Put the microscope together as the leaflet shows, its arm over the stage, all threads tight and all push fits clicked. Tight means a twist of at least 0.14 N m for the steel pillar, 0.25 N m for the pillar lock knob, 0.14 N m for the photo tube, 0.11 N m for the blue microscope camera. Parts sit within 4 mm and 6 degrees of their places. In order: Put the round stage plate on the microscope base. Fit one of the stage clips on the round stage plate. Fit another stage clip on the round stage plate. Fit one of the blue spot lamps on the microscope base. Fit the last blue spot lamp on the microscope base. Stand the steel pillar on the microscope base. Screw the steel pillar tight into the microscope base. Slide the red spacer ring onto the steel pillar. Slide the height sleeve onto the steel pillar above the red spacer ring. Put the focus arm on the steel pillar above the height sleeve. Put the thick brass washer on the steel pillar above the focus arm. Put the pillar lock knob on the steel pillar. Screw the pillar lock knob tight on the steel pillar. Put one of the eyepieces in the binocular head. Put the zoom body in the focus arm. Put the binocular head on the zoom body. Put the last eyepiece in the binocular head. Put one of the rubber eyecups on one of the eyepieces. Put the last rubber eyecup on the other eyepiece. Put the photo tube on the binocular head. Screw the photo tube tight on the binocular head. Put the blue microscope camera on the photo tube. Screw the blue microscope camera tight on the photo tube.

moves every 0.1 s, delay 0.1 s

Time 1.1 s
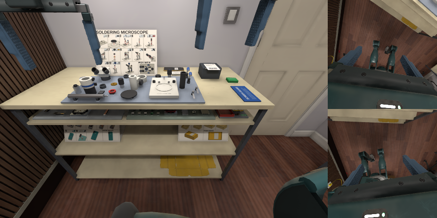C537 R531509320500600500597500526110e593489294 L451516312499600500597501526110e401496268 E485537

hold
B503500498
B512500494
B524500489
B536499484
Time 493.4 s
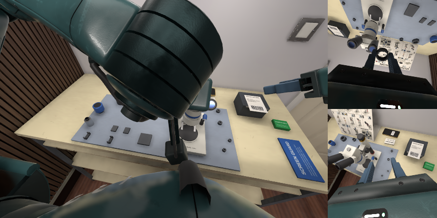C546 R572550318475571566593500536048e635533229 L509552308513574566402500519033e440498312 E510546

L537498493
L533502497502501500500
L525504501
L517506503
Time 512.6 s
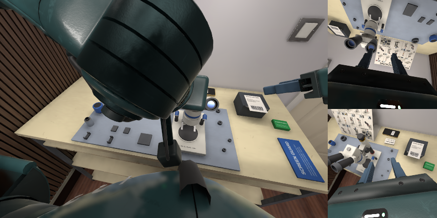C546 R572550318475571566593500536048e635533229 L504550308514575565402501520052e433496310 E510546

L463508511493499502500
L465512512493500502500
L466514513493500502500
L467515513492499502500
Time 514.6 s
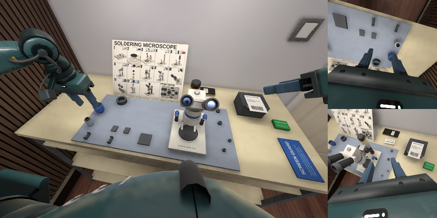C546 R570551318475571566593500536048e633534229 L427584335503599512402501518052e372537277 E510546

L473525512494500502500
L475527511495500501500
L479528508496500501500
L485527505497500501500
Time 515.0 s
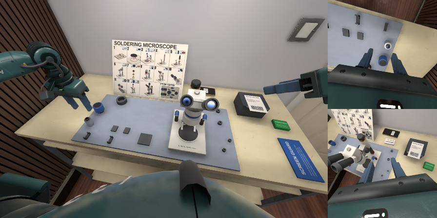C546 R570551318475571566593500536048e633534229 L415595341502600502402501518052e372539277 E510546

Re500501500 L493525503e501500503
L498521502
L499516501
L500513499
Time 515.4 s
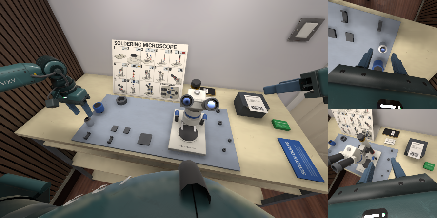C546 R572550318475571566593500536048e635533229 L414604343501600499402501519052e375538279 E510546

L500507499
hold
L500500500
hold
L500501500500500500492
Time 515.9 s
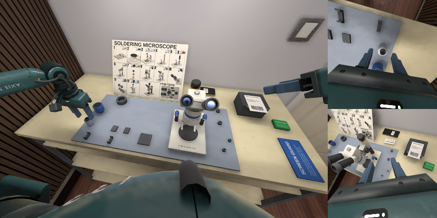C546 R572550318475571566593500536048e635533229 L413608342501600499402501519052e375539279 E510546

L500502500
L500504500
L499508501
L499511501
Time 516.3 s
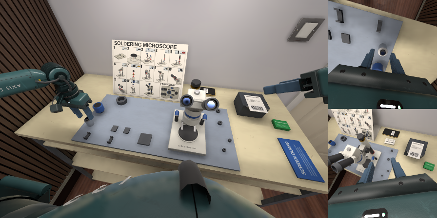C546 R572550318475571566593500536048e635533229 L413609342501600499402501519044e375539279 E510546

L500513501
L500514501
L499514501500499500500
L499513501
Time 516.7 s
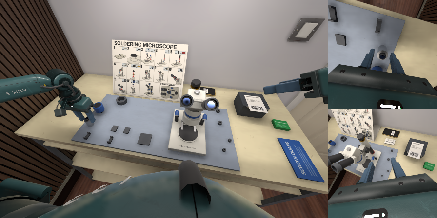C546 R572550318475571566593500536048e635533229 L413615343501600499402501518044e375540281 E510546

L500510501
L500506501
L500503500
hold
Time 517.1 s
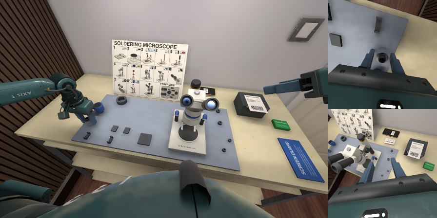C546 R572550318475571566593500536048e635533229 L413619343501600499402501518044e376541282 E510546

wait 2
L500500499
L500500498500501500460
L500500498500501501460
L500500499500500501460
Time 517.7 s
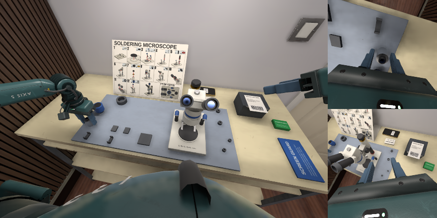C546 R572550318475571566593500536048e635533229 L413619343501600499402501518043e376541281 E510546

L500500500500500500466
hold
hold
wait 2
L500494500
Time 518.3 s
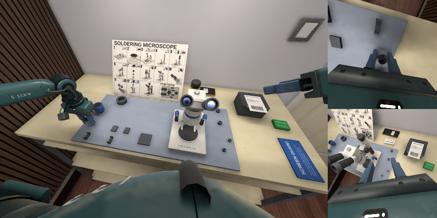C546 R572550318475571566593500536048e635533229 L413619343500600499402500519029e376541281 E510546

L500489499
L501483499
L501478500
L502472500500499500500
